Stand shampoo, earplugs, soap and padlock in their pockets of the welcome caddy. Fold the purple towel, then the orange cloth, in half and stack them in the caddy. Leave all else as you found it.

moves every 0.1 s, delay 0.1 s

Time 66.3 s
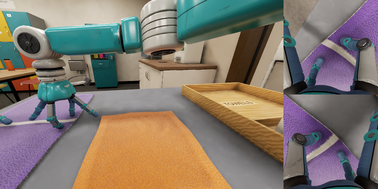C522 R439551317500600501513501401048t500467624i593500612m500528624r406500610e512492316 L378552306500600500487500599052t500534623i595500610m500468623r405500610e386489235

Lt500491498i498500501m500512496r502500501
Rm500493499 Lt500491498i495500504m500514496r505500504
Rm500497499 Lt500492498i494500505r506500505
Rt500506498i503500498m500492497r499500499 Lt500493498i495500504m500509498r505500503
Rt500509497i499500500m500487495r502500501 Lt500493498i497500502m500506499r503500502
Rt500509497i497500503m500486495r505500504 Lt500493498
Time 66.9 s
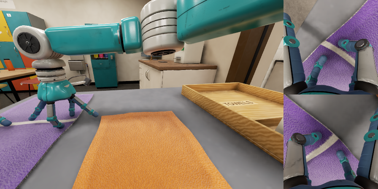C522 R439551317500600500513500401042t500470623i594500611m500525623r406500610e512492315 L378552306500600501487499599033t500527622i587500616m500481620r414500616e386489235

Ri495500504r506500505 Lt500493499i498500501m500503500r505500503
Rt500505499i495500504m500494498r504500503 Li498500501m500503499
Ri495500504r503500502 Lt500494499i497500502m500503499
Rt500504500i494500504m500497500 Lt500494499i496500502m500504499r503500502
Rt500504500r502500501 L500501498r503500502
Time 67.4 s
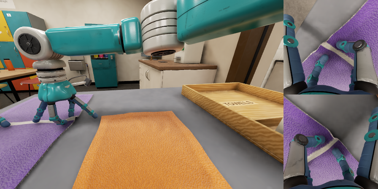C522 R439552317500600501513501401023t500477621i588500615m500513619r414500617e512492315 L378552306500600501487499599026t500523622i584500618m500484619r418500619e386489235

R500499499i498500502m500497500r503500502 Lt500495499r502500501
Rt500501502i512500491m500503504r489500491 Lt500494498i497500502m500504499r501500500
Rt500501502m500503504 Li496500502
Rt500502501m500502503 Li497500501m500504499r502500501
Rt500504501m500499502 Lt500493498i500500499m500508497
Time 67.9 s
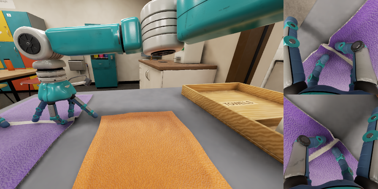C522 R439552317500600501513501401020t500479623i591500613m500512621r409500613e512492315 L378552306500600501487499599020t500519621i579500621m500486620r420500620e386489235

Rt500505500m500498501 Lt500483492m500521487r501500500
Rt500503500m500497501 Lt500474482i502500499m500532472
Rt500500499m500495500 Lt500476482i499500501m500530472r501500500
Rm500494500 Lt500483488m500521482r503500502
Rm500494499 Li497500501r505500502
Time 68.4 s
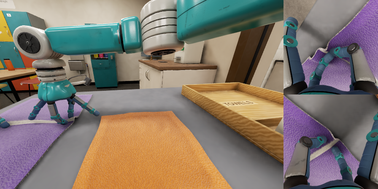C522 R439551317500600501513501401019t500479624i595500609m500511624r404500608e512492315 L378553306500600500487500599000t500507615i579500620m500500612r419500619e386489235

Rt500502499m500496499 Lt500483488i498500501
R500499500t500512495i499500500m500485491r502500502 L500497499t500480485i498500501m500524478r504500502
R500496500t500523488i498500502m500471477r503500503 L500494499t500479484m500525477r504500502
R500493500t500530479i495500504m500463460r505500504 L500491500t500477484m500526476
R501490500t500527480i495500504m500467462r505500504 L500489500t500476482m500528474
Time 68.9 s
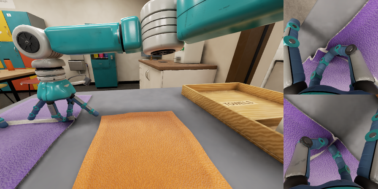C522 R439551317500600500513500401001t500486620i593500612m500501619r406500610e512491315 L378551306500600500487500599000t500507619i576500622m500500615r423500621e386488235

R501492500i494500504r505500504 L501492499t500474480m500529471
Rt500525481i495500504r505500504 Lt500498503i521500486m500492507r480500487
Ri494500504r506500504 Lt500496502m500495506
Ri494500503r506500504 Lt500496501m500496505
Ri497500502r506500504 Lt500496499m500501502
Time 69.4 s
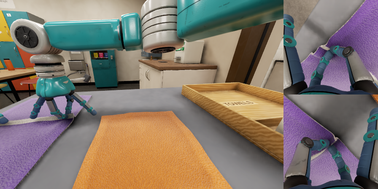C522 R439549317500600500513500401000t500487620i586500617m500501619r412500615e512491316 L378549306500600500487500599000t500507624i589500614m500497621r411500614e385487235

Ri497500502r506500503 Lt500484490i499500501m500516489r501500501
Ri496500502r505500503 Lt500491495i495500504m500507495r505500504
Ri498500501r504500502 L500498499t500493497m500503498
Rr504500502 Lt500495497i495500504r505500504
Ri498500501 Li496500503m500503498r505500503
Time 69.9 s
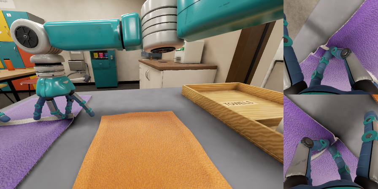C522 R439549317500600500513500401000t500487620i580500620m500501619r420500620e512491316 L378549306500600500487500599000t500505624i592500612m500496622r409500612e385487235

Ri498500501 Li496500503r504500503
Rr502500501 Li496500503r503500502
Lm500503498
Ri499500500 Li499500501
Lt500501499i501500499m500498500r499500499
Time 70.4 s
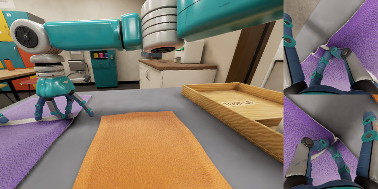C522 R439549317500600500513500401000t500487620i579500621m500501619r424500622e512491316 L378549306500600500487500599000t500505623i586500616m500495622r414500616e385487235

Ri499500500 Lt500515501i506500496m500485502r494500496
Ri498500501 L500497499t500528501i509500493m500473502r492500494
Lt500526500i509500493m500473501r492500494
Lt500517499r494500495
R500498499 L501498500
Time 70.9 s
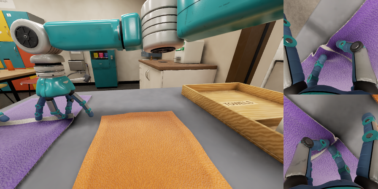C522 R439549317500600500513500401000t500487620i576500622m500501619r424500622e512491316 L378549306500600500487500599046t500530624i594500610m500472624r406500610e385487234

hold
Lm500499500
Lt500499500
L500500499
hold
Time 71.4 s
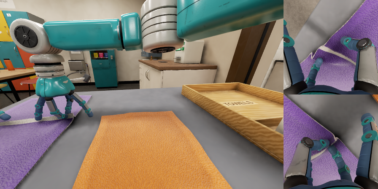C522 R439548317500600500513500401000t500487620i576500622m500501619r424500622e512491316 L378549306500600500487500599055t500534623i596500608m500466623r404500608e385487235

L501501499
L501502499
L501504499
L500505499
L500506499
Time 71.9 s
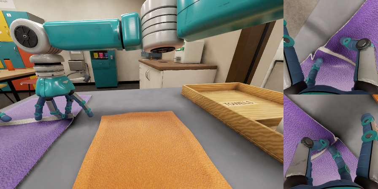C522 R439548317500600500513500401000t500487620i576500622m500501619r424500622e512491316 L378550306500600500487500599054t500533623i597500608m500466623r404500608e385488235

L500505499
hold
hold
L499501499t500494500m500504501
L499499499
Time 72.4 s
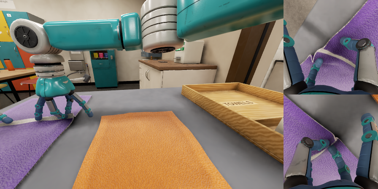C522 R439548317500600500513500401000t500487620i576500622m500501619r424500622e512491316 L378551306500600500487500599054t500533623i597500608m500466623r404500608e386489235

Lt500494500
Lt500494500m500505500
Lt500494500m500505500
L501500499t500494500m500505500
Lt500493499m500505500
